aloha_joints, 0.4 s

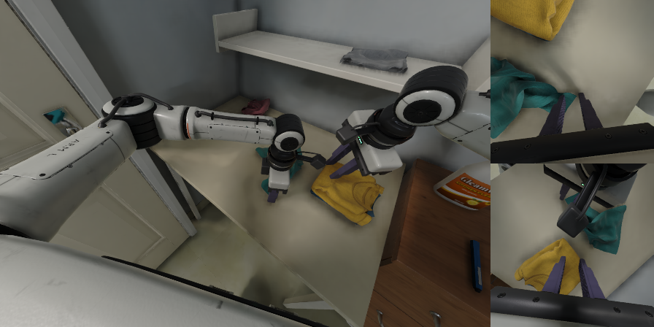R joints 79 42 -71 111 73 -93 -43, 492 -150 930, 28 8 -96, 90 31 29, 31. L joints 82 13 -93 91 80 -86 -5, 440 4 815, 4 1 -100, -99 -11 -4, 31. Torso joints 320. Base. Head 14 49. Camera 146 19 1287, 64 16 -75, 25 -97 0
[1.429, 0.225, -1.623, 1.593, 1.390, -1.493, -0.081, 0.24, 1.383, 0.728, -1.235, 1.944, 1.280, -1.625, -0.752, 0.24, 0.320, 0.000, 0.000, 0.000, 0.251, 0.851]

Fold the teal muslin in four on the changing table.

[1.424, 0.223, -1.626, 1.588, 1.386, -1.489, -0.080, 0.21, 1.383, 0.728, -1.235, 1.943, 1.280, -1.625, -0.752, 0.24, 0.320, 0.000, 0.000, -0.001, 0.250, 0.849]
